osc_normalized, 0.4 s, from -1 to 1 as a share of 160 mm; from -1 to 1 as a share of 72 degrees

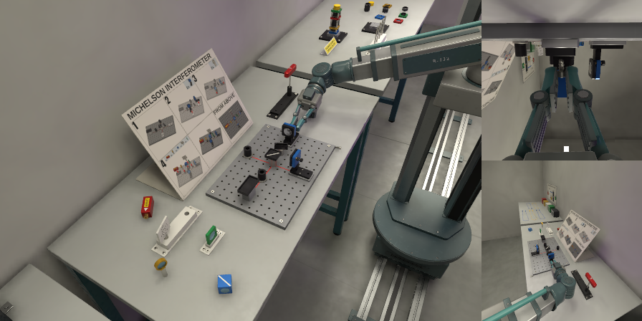R 424 -500 57, 94 -1 -33, 0 100 -4, 9. Base. Camera 1318 -129 800, -61 -41 -68, -51 86 -6

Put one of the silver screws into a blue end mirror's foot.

[0.001, 0.001, -0.059, 0.000, 0.000, 0.000, 1.00, 0.000, 0.000, 0.000]
